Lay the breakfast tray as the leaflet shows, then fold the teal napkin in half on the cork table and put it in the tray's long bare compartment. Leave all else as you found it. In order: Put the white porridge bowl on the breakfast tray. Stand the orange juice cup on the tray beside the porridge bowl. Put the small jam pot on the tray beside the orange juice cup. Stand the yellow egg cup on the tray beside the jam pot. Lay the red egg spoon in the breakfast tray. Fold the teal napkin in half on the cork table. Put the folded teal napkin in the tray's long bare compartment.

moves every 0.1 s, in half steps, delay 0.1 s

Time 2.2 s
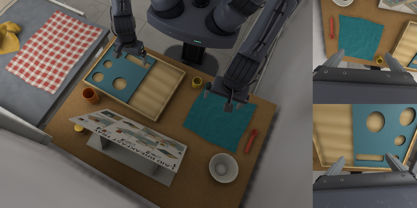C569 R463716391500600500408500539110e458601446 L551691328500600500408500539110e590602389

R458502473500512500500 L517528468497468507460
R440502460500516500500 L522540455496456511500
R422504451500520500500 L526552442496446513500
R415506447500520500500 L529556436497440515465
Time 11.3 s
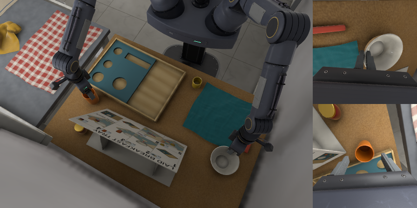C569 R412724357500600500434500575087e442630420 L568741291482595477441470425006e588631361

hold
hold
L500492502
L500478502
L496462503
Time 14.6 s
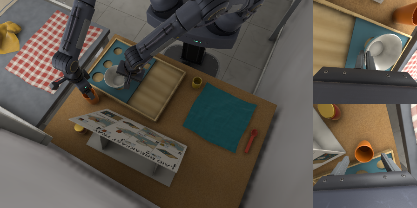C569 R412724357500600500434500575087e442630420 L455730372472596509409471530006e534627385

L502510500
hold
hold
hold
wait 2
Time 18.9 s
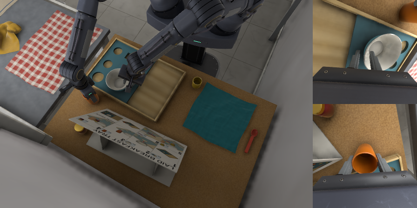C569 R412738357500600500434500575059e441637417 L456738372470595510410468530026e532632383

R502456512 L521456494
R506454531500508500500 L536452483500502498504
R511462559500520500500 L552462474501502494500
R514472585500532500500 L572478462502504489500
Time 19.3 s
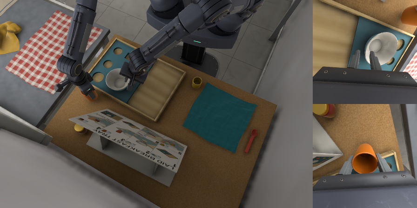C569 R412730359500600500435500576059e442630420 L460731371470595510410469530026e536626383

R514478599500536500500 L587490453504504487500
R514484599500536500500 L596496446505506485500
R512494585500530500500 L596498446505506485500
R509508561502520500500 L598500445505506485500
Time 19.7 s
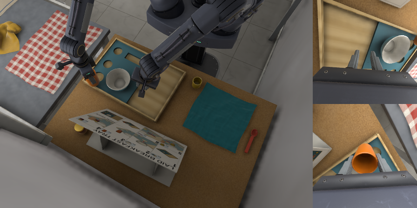C569 R415726378499600500455500589059e444617432 L476728361479597513409476532030e546623379

R506518531 L596498448503504485500
R504520511500502500500 L598498445505504485500
R503510504 L598498445505506485500
L596498448503506485500
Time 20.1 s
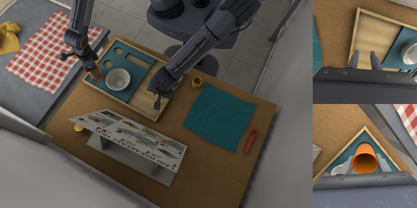C569 R416729386500600500463500593059e444615435 L495728350490598517408484535030e555622374

R502496502500500500500 L585496454503506485500
L568496463502504487500
L550498472502502491500
L526498487
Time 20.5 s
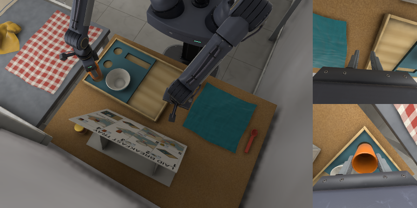C569 R416729386500600500464500593059e444615435 L513727340500598520408492538030e561623371

L513500495
L504500501
hold
hold
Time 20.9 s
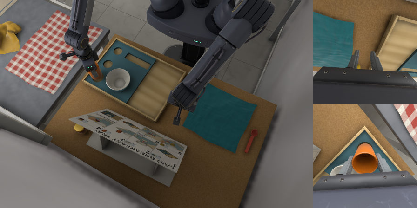C569 R416729386500600500463500593059e444615435 L516727338502598521408493538030e562624370

hold
hold
L500500502
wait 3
R502508502498500498500
R502516502
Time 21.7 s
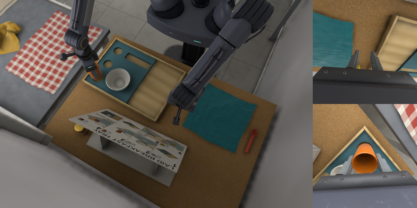C569 R416729386500600500463500593059e444615435 L516728338502598521408493538030e562624370

R502522502498502498500
R500520500
R500518502
R502514502
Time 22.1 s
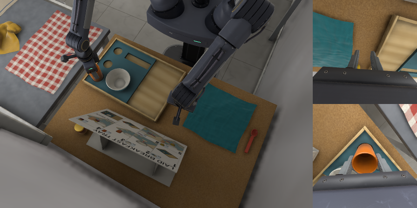C569 R416734386501600499464502593059e442617434 L516728338502598521408493538030e562624370

R502508502
hold
hold
R502500502500498500515
hold
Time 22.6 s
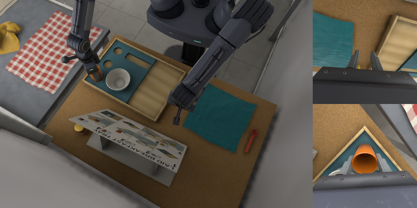C569 R416735386501600499464502593059e442618433 L516728338502598521408493538030e562624370

hold
hold
hold
hold
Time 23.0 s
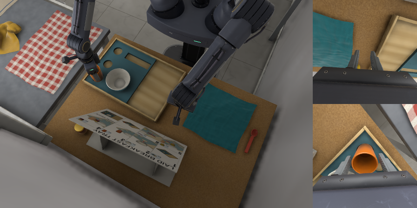C569 R416736386501600499463501593074e442618433 L516728338502598521408493538030e562624370

R500490502 L508498499500500498500
R500478502 L519498492
R500462498 L539498481501502496500
R497450494 L565498466503504493500e527512483
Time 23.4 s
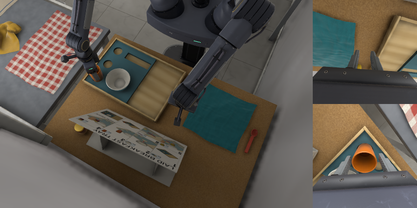C569 R416733386501600499463502593074e442617433 L518727337503598521408495538030e562624370

R480448481496490503500 L587498453504504489500
R460458461487472508500 L598498449504504487500
R442472440482456513500 L602498446504504487500
R433482423477446517500 L600498447502504487500
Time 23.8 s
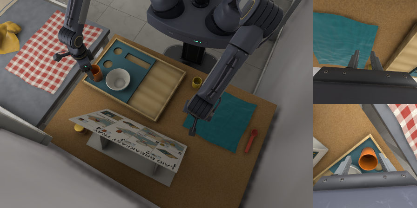C569 R410724380498600493452505587074e443615436 L536727328511597523409501541030e568626367

R437490410475440519500 L602498446502504487500
R447492400473438519500 L604498446504504487500
R468496392475440519500 L598498447504504489500
R485498385475438519500 L596498450504504487500
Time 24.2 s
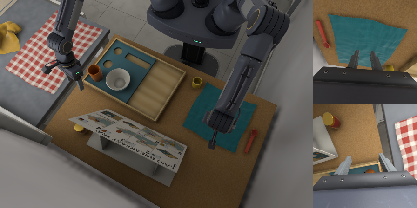C569 R398722361493596474420510559074e436622435 L556727317520595525410507544030e574630363

R505504385475438519500 L578498461502504489500
R520510388473438517500 L556498473
R528520399475444517500 L528498487499502496500
R532528409478450514500 L511498496
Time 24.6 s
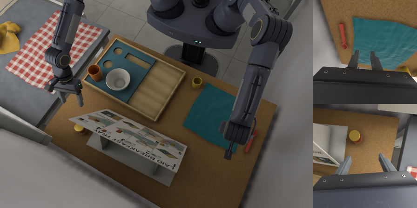C569 R399723338497589455402505518074e430634430 L571727309525593526412511546030e577635360

R526530430484464511500
R515528459 L502498502500500500500
R507520480
R503508493
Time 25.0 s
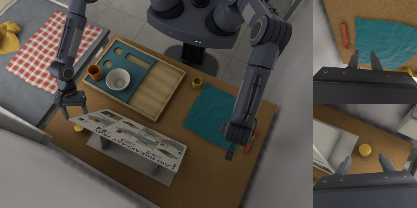C569 R403730325501585447400500497074e428647424 L571727308527593526412512546030e577635360

hold
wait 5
R501498504
hold
hold
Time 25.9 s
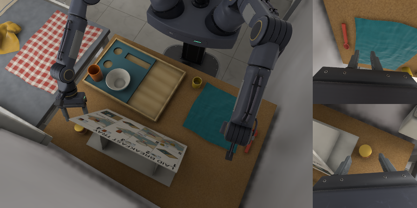C569 R403730325501585447400500497074e428648423 L571727309526593526412512546030e577635360

hold
R501506496
R500518490
R501534482
R502544477
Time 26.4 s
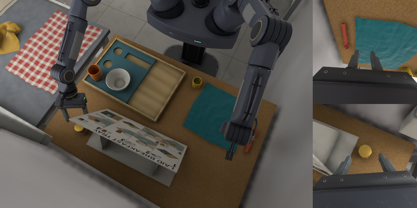C569 R403732324501585447400500498074e428650422 L571727309526593526412512546030e577635360

R502542477
R502534479
R501524486
R502518491
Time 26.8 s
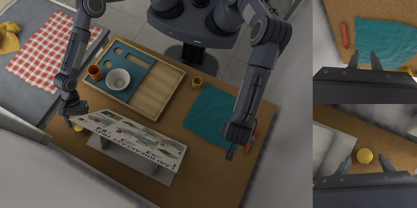C569 R403741319501585447400500497074e430660417 L571727308526593526412512546030e577635360

R501508496
hold
hold
R501498504500500500464
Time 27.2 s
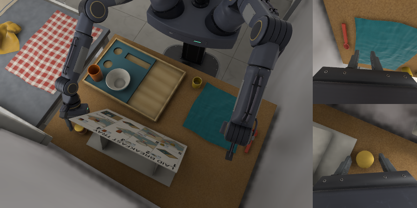C569 R403743317501585447400500497074e431663415 L571727309526593526412512546030e577635360

hold
hold
hold
hold
hold
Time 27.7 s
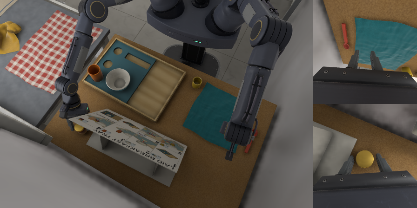C569 R403743317501585447400500498053e431663415 L571727309526593526412512546030e577635360

hold
hold
R502496502500500500493
R502486502
R500472502
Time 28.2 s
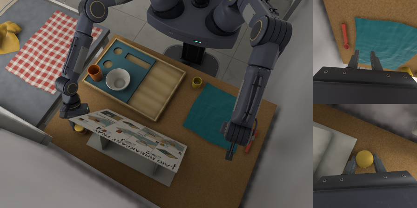C569 R403743317501585447400500497042e431663415 L571727308526593526412512546030e577635360

R495456507
R486448515
R470450534500502500500
R451456554
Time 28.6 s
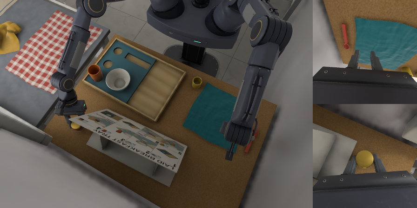C569 R401735319501585447400500498042e431658417 L571727308526593526412512546030e577635360

R434458569500504500500
R429462578500504498500
R437464587500506498500e464472568
R446472593500504500500
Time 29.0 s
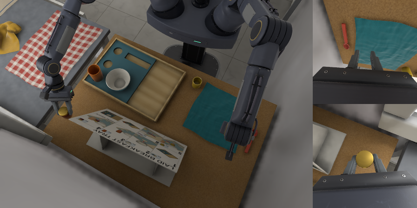C569 R388727333500585447400501500042e424651427 L571727309526593526412512546030e577635360

R458478601500504500500
R469486609500504500500
R486492612500506500500
R499496614
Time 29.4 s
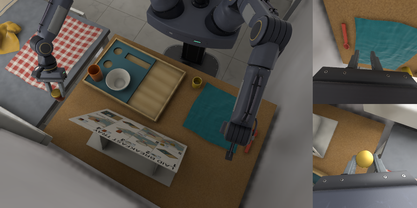C569 R380724354498585447400500504042e419642444 L571727309526593526412512546030e577635360

R516496609500504500500
R530498606500504500500
R548498605500504500500
R561500597500504500500
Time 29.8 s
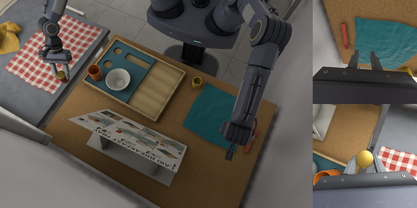C569 R383723376496585447400500507042e419631462 L571727309526593526412512546030e577635360

R573502588500504500500
R583504576500504498500
R594508566502504498500
R599512553502504500500
